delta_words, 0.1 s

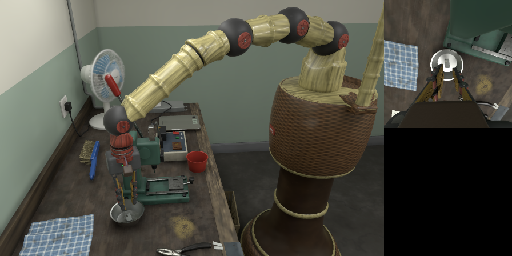R -204 615 686, -2 100 -1, 91 2 41, 25. Camera 702, 0 46 89, 100 0 0

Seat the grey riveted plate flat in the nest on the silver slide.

R left 2 down 10 away 1 tipaway 0
